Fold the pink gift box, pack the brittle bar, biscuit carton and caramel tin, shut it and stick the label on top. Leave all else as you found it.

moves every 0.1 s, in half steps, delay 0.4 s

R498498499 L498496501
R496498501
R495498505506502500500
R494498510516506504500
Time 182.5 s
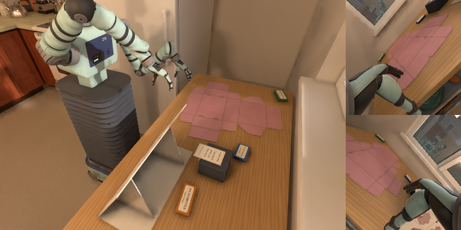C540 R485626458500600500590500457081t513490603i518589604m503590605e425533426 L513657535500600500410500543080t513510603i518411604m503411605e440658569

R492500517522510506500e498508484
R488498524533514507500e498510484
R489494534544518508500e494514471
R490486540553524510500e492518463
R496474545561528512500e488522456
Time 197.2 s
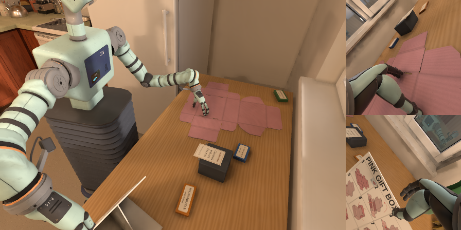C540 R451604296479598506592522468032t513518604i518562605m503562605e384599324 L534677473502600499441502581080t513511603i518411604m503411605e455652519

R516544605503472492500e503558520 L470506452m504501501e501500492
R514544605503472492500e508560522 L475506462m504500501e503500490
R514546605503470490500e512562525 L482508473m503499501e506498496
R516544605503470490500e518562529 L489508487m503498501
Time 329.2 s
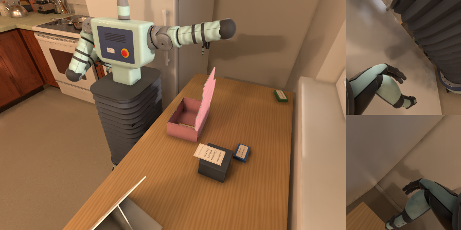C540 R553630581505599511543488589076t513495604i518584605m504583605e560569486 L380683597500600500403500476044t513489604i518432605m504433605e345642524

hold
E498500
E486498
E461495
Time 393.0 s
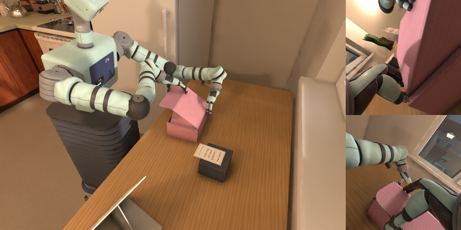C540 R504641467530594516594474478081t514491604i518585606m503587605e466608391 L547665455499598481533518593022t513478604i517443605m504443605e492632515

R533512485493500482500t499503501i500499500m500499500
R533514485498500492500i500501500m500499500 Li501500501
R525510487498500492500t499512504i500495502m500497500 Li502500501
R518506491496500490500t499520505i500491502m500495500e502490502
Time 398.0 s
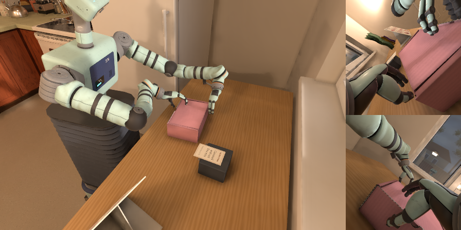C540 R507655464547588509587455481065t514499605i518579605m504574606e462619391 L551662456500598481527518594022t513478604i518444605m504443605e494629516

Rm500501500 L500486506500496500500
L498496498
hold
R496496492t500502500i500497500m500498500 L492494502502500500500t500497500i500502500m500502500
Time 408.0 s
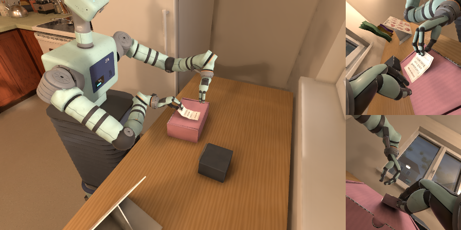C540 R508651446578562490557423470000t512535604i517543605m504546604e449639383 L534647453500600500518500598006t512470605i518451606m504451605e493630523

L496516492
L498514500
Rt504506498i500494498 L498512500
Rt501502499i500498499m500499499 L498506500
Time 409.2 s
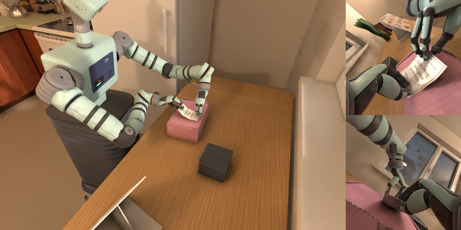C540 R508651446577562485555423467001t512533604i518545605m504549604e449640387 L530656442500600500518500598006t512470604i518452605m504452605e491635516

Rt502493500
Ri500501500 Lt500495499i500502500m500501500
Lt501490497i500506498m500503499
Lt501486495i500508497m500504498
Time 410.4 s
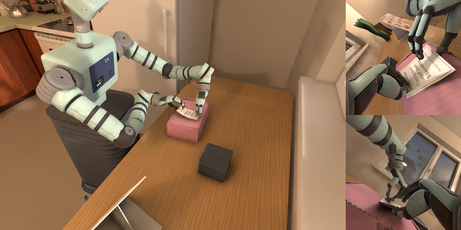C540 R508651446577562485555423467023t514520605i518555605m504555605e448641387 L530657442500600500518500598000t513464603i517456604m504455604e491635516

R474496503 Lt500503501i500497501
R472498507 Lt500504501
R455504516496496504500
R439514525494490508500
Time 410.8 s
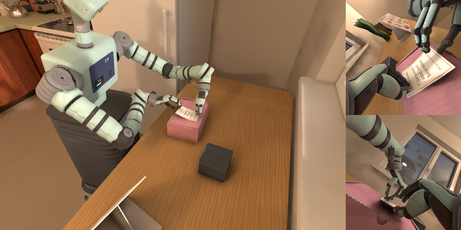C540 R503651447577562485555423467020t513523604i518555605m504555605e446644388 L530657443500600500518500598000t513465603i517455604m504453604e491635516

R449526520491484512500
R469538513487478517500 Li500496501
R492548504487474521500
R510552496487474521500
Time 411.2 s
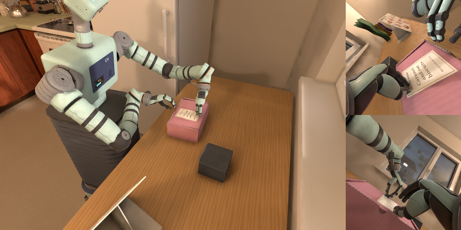C540 R493653451576564487559425471020t513523604i518555605m504555605e441649390 L530657442500600500518500598000t513466603i517455604m504453604e491635516

R520540489491484514500
R524524489
R516510493
hold
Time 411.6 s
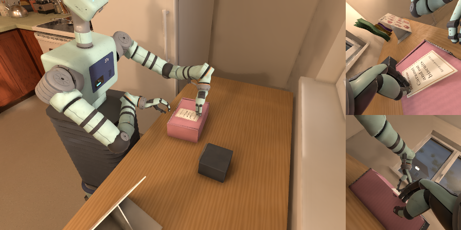C540 R490663453568573493572431490020t513523604i518555605m504555605e444644383 L530657442500600500518500598000t513466603i517454604m504453604e491635516

Li500498501
Rm499503501 Lt500502501
Rm499504501 L494504502
L476504511498502496500
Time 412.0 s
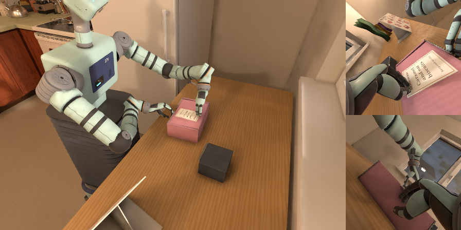C540 R493667451567574493574433493019t513523604i518555605m504553605e445642382 L530657442500600500518500598000t513466603i517454604m504453604e491635516

Rm499505501 L457504518498504492500
L449504522498506490500t501503501
L447504522496506490500e472532535
Rm499505501 L447504522496506490500e467532533
L447504522498506490500e470528535
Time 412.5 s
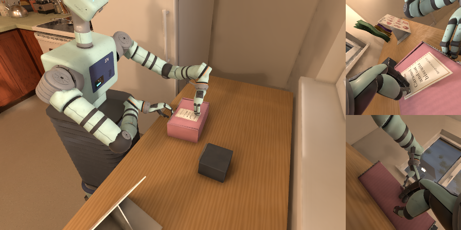C540 R493667451567574493574433493019t513523604i518555605m504553605e445642382 L526657444504600498519501598001t512467604i517454605m504452605e489638520

Rm499505501 L447502522498504492500e471524533
Rm500505501 L451498520496504492500
Rm500505501 L470488507
Rm500503501 L494476492502502500500
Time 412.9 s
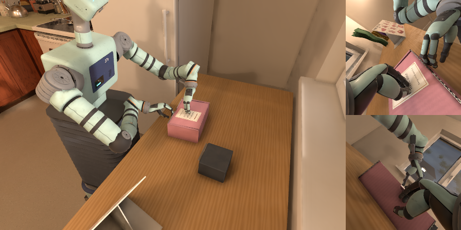C540 R493667451566574493574433493020t513523604i518555605m503555605e445642381 L515657449512599495523502597003t512468604i517453605m504452605e482644529

Rm500502501 L521480471504502508500t500502500i501499500m500499501
R498498498m500501501 L540492456505500512500
Rm500500501 L529498469504500508500t500501500
Li500499500
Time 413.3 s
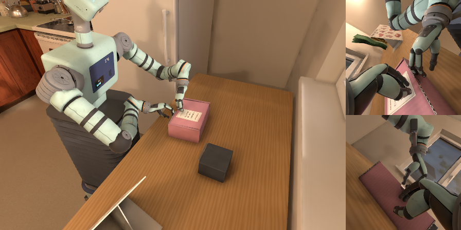C540 R493667451566574493574433493021t513523604i518555605m503558605e445642381 L509654451516598493525503597004t513469604i517452605m504452605e480645532

Rm500499500 L498496500
hold
Rm500498499 L498496500
L504498492500500502500
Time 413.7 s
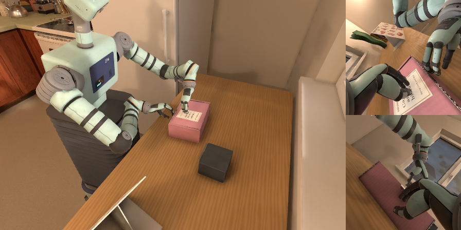C540 R494667451566574493574433493021t513523604i518555605m503558606e445642381 L515654445510599496526502597006t513470604i518452605m504451606e486641525

Rm500498499 L525500473502500506500
L542502456504500510500
L550500448507500512500
L544500452506500510500
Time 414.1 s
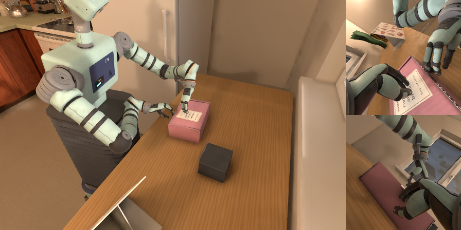C540 R493667451566574493574433493021t513523604i518555605m503557606e445642381 L515654444509599496526502597007t513470604i518451605m504451606e486640525

L523502473
L504506494500500500500
L498510502
L492510504
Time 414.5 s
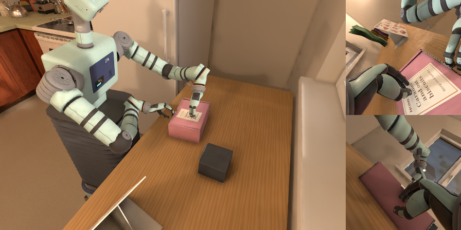C540 R494667451566575493574433493020t513523604i518555605m503556605e445642381 L525655434500600500526500597007t513470604i518451605m504451606e492633511

L473508513498500494500
L455508520496500490500
L449506524496500490500e472542539
L447506526496500492500t503502501
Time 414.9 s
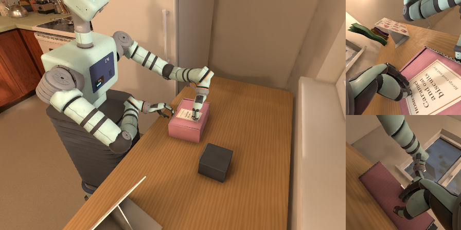C540 R493667451566574493574433493020t513523604i518555605m503556605e445642381 L525656434500600500526500597006t511470604i518451605m504452605e491633510

L447506524496500490500
L447506524496500490500i500499501
L447504524498500492500t503503501
L453504520498500494500t503503501
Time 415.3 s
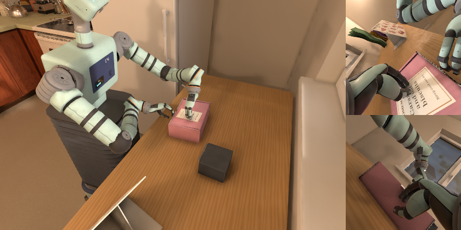C540 R493667451566575493574433493020t513523604i518555605m503556605e445642381 L516657438508600496526502597004t511469604i518452605m504451605e486641519

L472504511498500496500
Li500498501
hold
Li501498500
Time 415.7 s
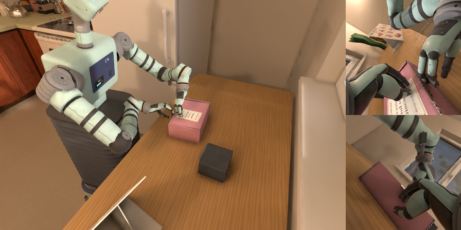C540 R493667451566575493574433493020t513523604i518555605m503556605e445642381 L505657443515599493525503597006t513470604i517452605m504451605e481646527

R494494500 L500496502
R478486503 L506474508i501497500e512488499
R462478504 L519454519502500502500t501505501i500496500m500496500e524472505
R456474504 L544454538502500506500t499508500i499492500m500491500e529460517
R464474492498498502500t500495500i500505500m500505500 L564460551502500508500t498513500i499487500m500486500e529456523
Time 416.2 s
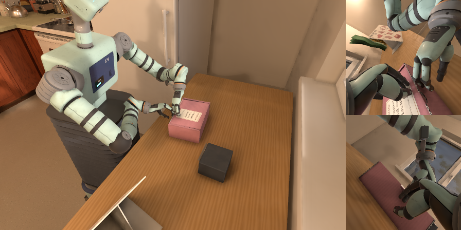C540 R493667451566574493574433493020t513523604i518555605m503556605e445642381 L504657443516598492526503597006t513470604i518452605m504451605e481646528

R486472451495490512500i500506500 L573464557504500508500t499516499i500484500m500483500e529452521
R506470412491482520500i500505500 L575466557504500508500t499518500i500482500m500482500e529452517
R511468395489478523500 L576466555504500508500t500519500i500482500m500482500e529450513
R511468393489478525500 L574466555504500508500t500519499i500482499m500482499e528450507
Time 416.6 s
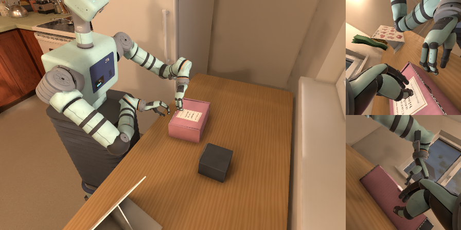C540 R486663452566575494574434493020t513523604i518555605m503556605e442645381 L512649450513599494526503597018t514476605i518445605m504446605e486638532

R511466395489478525500 L573462557504500508500t500516498i500485499m500484500e526448501
R509464395489478525500 L560468551504500506500
R509464395489480525500 L531480529
R511466395489480525500e415362438 Li500499500
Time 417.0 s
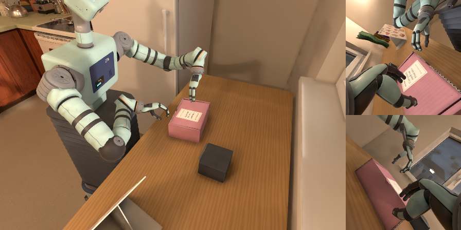C540 R486657433555583497583445509030t513518604i518561605m503560605e443621355 L529642463506600497526502597061t513497605i518423606m504424606e492627535

R511466395489478527500 L498498500
R511466395489478527500
R512466397489478525500
R510458399493486522500
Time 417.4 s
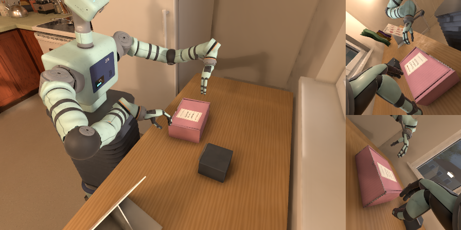C540 R489651410540592497589463527030t513518604i518561605m503561605e429589336 L540637471502600498526501597080t513510603i518411604m504411606e495621535

R502438406499508518500
R494422414501526514500e446436510
R490418416501534514500e446460506
R488416416501534514500e448484500
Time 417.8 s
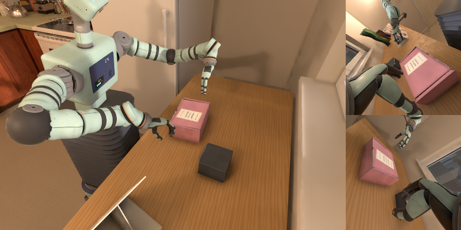C540 R490644387522597494588482544030t513518604i518561605m503561605e412569333 L540637471502600499526501597080t513510603i518411604m504411606e495621535

R488414414501534514500
R488410414501534514500
R488412416501534516500
R486416415501534514500
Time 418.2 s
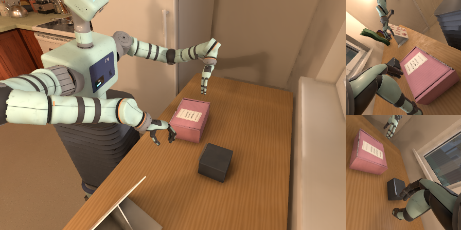C540 R489628368511599492596491527030t513518604i518561605m503561605e398560334 L539637471502600499526501597080t513510603i518411604m504411606e495621535

R476434411503532512500
R464456408503532512500
R450478404503530512500
R442494402504528510500 L498496500
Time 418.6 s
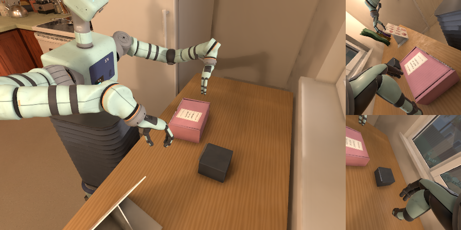C540 R486609349499600493600501502030t513518604i518561605m503561605e391559334 L540637471502600499526501597080t513510603i518411604m504411606e495621535

R440500403504528510500
R438500401504530510500
R440500401504530510500
R440504403504528510500
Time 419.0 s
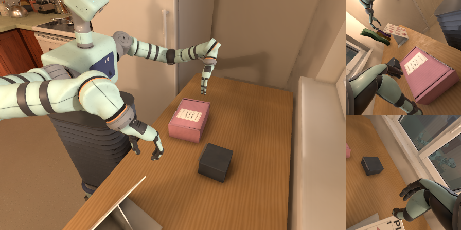C540 R478602328490600498597509480030t513518604i518561605m503561605e384562334 L540637471502600499526501597080t513510603i518411604m504411606e495621535

R438506403504528510500
R438506403504528510500
R438508403504528510500
R446506414504524510500
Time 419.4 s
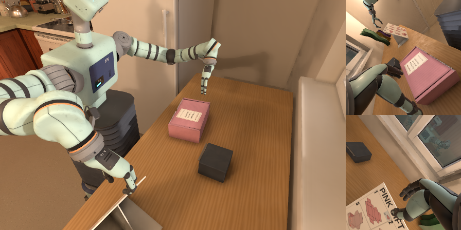C540 R465603306485599506590516460030t513518604i518561605m503561605e379566333 L540637471502600499526501597080t513510603i518411604m504411606e495621535

R470502453502514506500
R489498488
hold
hold
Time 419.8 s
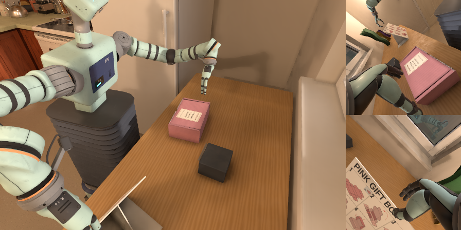C540 R451605285481597515579524444030t513518604i518561605m503561605e382566333 L540637471502600499526501597080t513510603i518411604m504411606e495621535

hold
hold
R498498504 L498498504
R498496506
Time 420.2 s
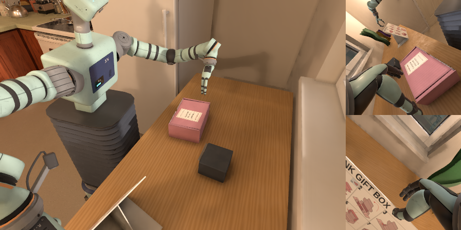C540 R449606281480597517577526441030t513518604i518561605m503561605e382566333 L540637471502600499526501597080t513510603i518411604m504411606e495621535

L498498504
hold
hold
R496518506t500503500i500497500m500496500
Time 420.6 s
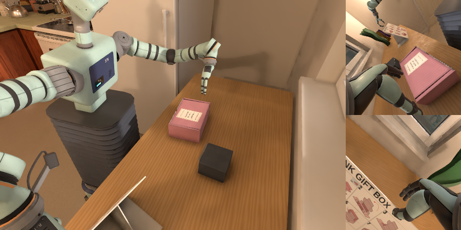C540 R449606281480597516576526441030t513518604i518561605m503561605e382566333 L540637471502600499526501597080t513510603i518411604m504411606e495621535

R492540510i500498500m500499500
R488548509t501509499i500494499m500497499
R488542509t500502500i500497500m500498500
R492524508t500505499i500496499m500497499
Rt499498501i500500501m500499501
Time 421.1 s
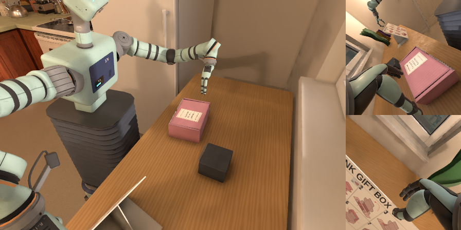C540 R449609282480597516576526441028t513519604i518560605m503559605e380567333 L540637471502600499526501597080t513510603i518411604m504411606e495621535

Rt500504500i500497500m500499500
Rt500499501i500500501
Rt500503500i500495500m500495500
Rt500503500
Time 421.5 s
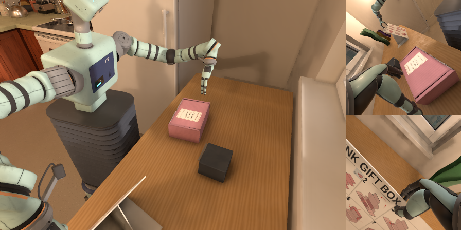C540 R447617283480597516576526441019t513524604i518555605m503556605e378568333 L539637471502600499526500597080t513510603i518411604m504411606e495621535

Rt500504500i500494500m500495500
Rt500503500i500495500m500495500
Rt500503500i500495500m500495500
Rt500504500i500494500m500495500
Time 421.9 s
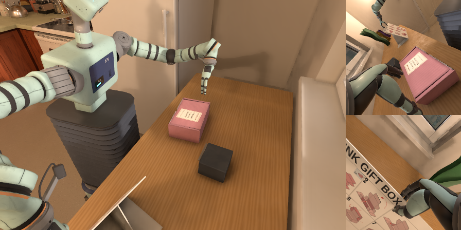C540 R447617283480597516576526441016t513525604i518553605m503554605e378568333 L540637471502600499526501597080t513510603i518411604m504411606e495621535

R498496502i500494500m500495500
Rt500504500m500495500
Rt500501500i500497499m500498500
Rt500508497i499493497m501498498
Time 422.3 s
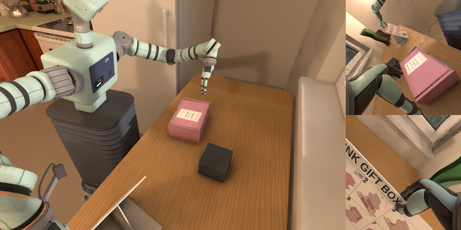C540 R447617283480597516576526441006t513529604i518547606m503548605e378568333 L540637471502600499526501597080t513510603i518411604m504411606e495621535

Rt501516493i499488494m501496497
Rt502523489i499486493m501495496
Rt502523490i499488494m500496498
Rt502522490
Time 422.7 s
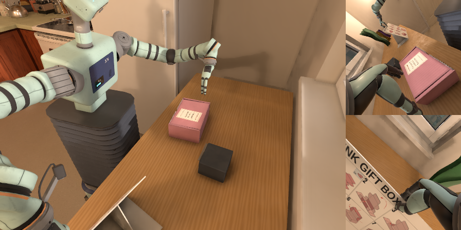C540 R447617283480597516576526441001t513530605i518544606m503544606e378568333 L540637471502600499526501597080t513510603i518411604m504411606e495621535

Rt503521491
hold
R500496504
R505498516
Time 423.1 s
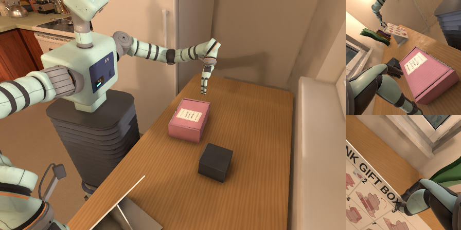C540 R447617283479596517576527441000t512531604i515541605m504542604e378568333 L540637471502600499526501597080t513510603i518411604m504411606e495621535

R513500533
R524498553
R535496569
R537496576
R537496576500498498500
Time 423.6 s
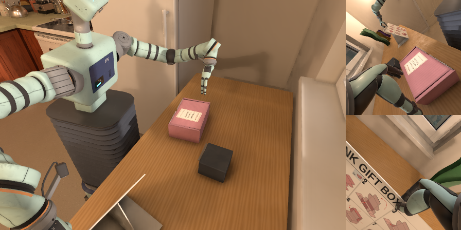C540 R449617286479596517576527441000t512531604i515541605m503542604e378568333 L539637471502600499526500597080t513510603i518411604m504411606e495621535

R535498575
R535498575
R537498576500498500500
R537496576
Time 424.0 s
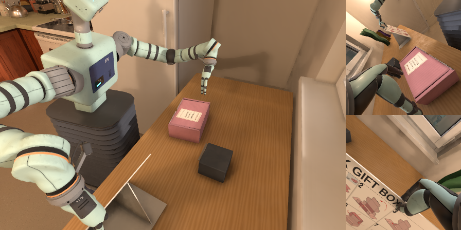C540 R457617302479596516577526441000t511531604i515541605m503543604e378568333 L540637471502600499526501597080t513510603i518411604m504411606e495621535

R537496576
R537496574t506522491
R537496574e542478504
R535496577
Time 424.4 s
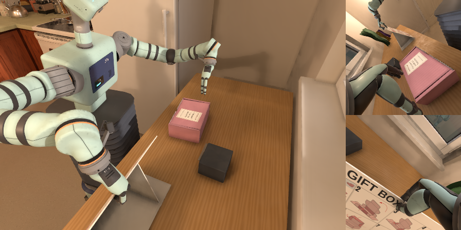C540 R465617318478596515577527442000t510531604i515541605m503543604e382566332 L540637471502600499526500597080t513510603i518411604m504411606e495621535

R535496575500498498500
R537496574t508522491i502490495
R537496574
R535496571
